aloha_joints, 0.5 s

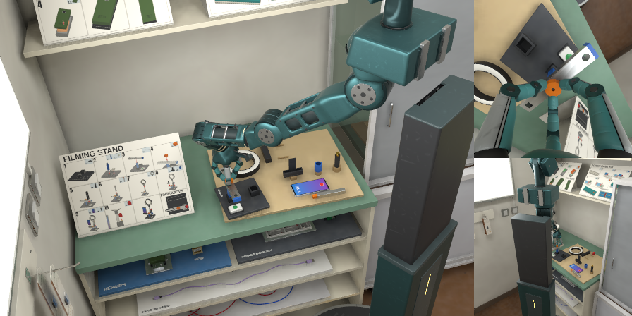R joints -17 46 31 -35 -98 -61, 557 86 130, -2 0 -100, 18 98 0, 22, tips 0 -20 152, 18 10 151, -15 9 151. Torso joints 830. Base. Camera -513 991 1375, 58 -51 -64, -71 -70 -7
[-0.303, 0.805, 0.542, -0.604, -1.706, -1.069, 0.15, 0.000, -0.020, 0.152, 0.018, 0.010, 0.151, -0.015, 0.009, 0.151, 0.830, 0.000, 0.000, 0.000]

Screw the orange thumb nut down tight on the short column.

[-0.304, 0.824, 0.484, -0.601, -1.674, -1.046, 0.14, 0.000, -0.021, 0.152, 0.018, 0.010, 0.152, -0.016, 0.009, 0.152, 0.830, 0.000, 0.000, 0.000]
